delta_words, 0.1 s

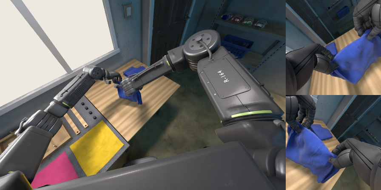R -50 515 415, -7 99 11, 30 -8 95, 2, tips 14 36 102, 17 52 106, 3 50 105, -11 45 102, -23 46 92. L -160 515 468, 15 99 0, -53 8 -85, 1, tips 14 -36 102, 16 -51 105, 4 -49 105, -11 -43 101, -23 -46 92. Base. Head -11 54. Camera 746, 0 81 59, 100 0 0

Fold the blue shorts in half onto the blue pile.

R away 14 tipaway 2 ccw 5 tipright 1 close 2t504531479i499477489m500489494r500500500l500500500 L left 4 up 1 away 3 tipaway 2 ccw 5 tipright 1 close 1t504467478i500523489m500510495r500502499l500500500 B500500500
